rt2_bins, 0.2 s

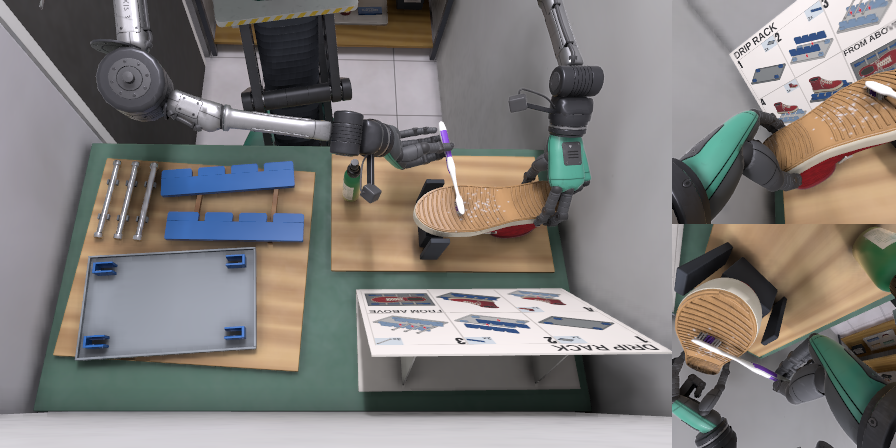R 388 244 153, 3 100 -2, -18 -1 -98, 6, tips 14 32 125, 20 51 126, 4 53 126, -13 54 122, -28 49 109. L 508 397 127, 16 -12 -98, -99 3 -17, 70, tips 14 -6 125, 24 -91 126, 6 -91 125, -10 -43 56, -22 -42 50. Base. Camera 782 -60 911, -35 9 -93, 19 98 3

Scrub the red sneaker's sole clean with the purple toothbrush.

0 128 126 128 128 128 128 255 128 128 128 128 128 128 128 128 128 128 128 128 128 128 128 128 128 128 128 128 128 109 128 128 128 128 128 128 128 128 128 128 128 128 128 128 128 128 128 128
